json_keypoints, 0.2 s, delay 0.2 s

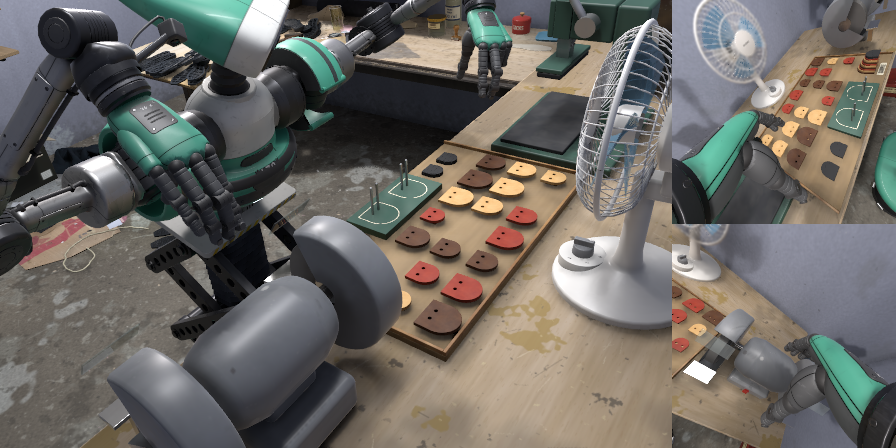R 420 -347 290, -1 0 -100, 100 0 -1, 96, tips 15 -12 123, 21 106 124, 4 106 125, -13 107 122, -28 104 102. L 412 347 186, -10 -17 -98, -80 60 -2, 96, tips 15 12 123, 24 -105 124, 6 -106 125, -10 -40 66, -21 -39 60. Base. Camera 919 -663 637, -56 61 -57, 78 62 -11
{"right": {"points": [421.2, -346.9, 409.8, 362.4, -347.1, 290.2, 478.4, -347.0, 289.4], "thumb": [15.0, -12.0, 123.1], "index": [21.1, 105.6, 124.2], "middle": [3.9, 106.3, 125.3], "ring": [-12.5, 106.7, 121.6], "little": [-28.1, 104.4, 102.2]}, "left": {"points": [423.8, 367.3, 303.8, 365.9, 381.9, 184.7, 458.8, 312.5, 187.5], "thumb": [15.1, 12.3, 123.0], "index": [23.9, -105.4, 124.3], "middle": [5.9, -106.2, 125.3], "ring": [-10.2, -39.8, 65.8], "little": [-21.2, -38.9, 59.7]}, "base": [0.0, 0.0, 0.000]}

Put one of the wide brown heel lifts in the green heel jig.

{"right": {"points": [421.5, -347.0, 409.8, 362.7, -347.1, 290.2, 478.7, -347.0, 289.4]}, "left": {"points": [443.6, 326.4, 268.9, 404.9, 360.4, 146.0, 461.9, 259.8, 154.9], "thumb": [15.0, 12.0, 123.1], "index": [23.5, -105.5, 124.3], "middle": [5.5, -106.2, 125.3], "ring": [-10.3, -39.9, 65.6], "little": [-20.9, -38.9, 59.7]}}
